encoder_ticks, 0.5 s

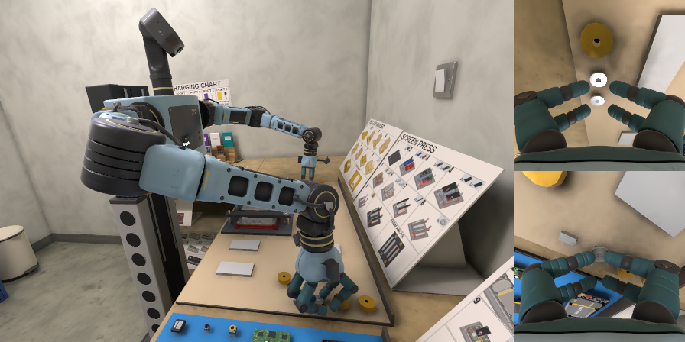R joints 87 55 -111 86 81 -67 5, 519 -354 12, 7 -12 -99, 87 50 0, 10, tips 19 -12 110, 19 13 110, -19 11 109, -19 -11 109. L joints 77 54 -95 81 -92 81 -63, 490 330 19, -14 0 -99, 0 -100 0, 22, tips 19 19 109, 19 -19 109, -19 -19 109, -19 19 109. Torso joints 661. Base. Camera 494 -720 410, -21 93 -29, 98 19 -9
3040,2678,788,3026,2973,1283,2100,10,19,-12,110,19,13,110,-19,11,109,-19,-11,109,2924,2665,970,2970,1006,2966,1330,22,19,19,109,19,-19,109,-19,-19,109,-19,19,109,661,0,0,2048

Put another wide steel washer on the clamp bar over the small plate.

3040,2677,788,3026,2973,1282,2101,0,19,-10,108,19,10,107,-19,6,107,-19,-6,107,2917,2660,968,2962,1004,2957,1327,22,19,18,109,19,-19,109,-19,-19,109,-19,19,109,661,0,0,2048
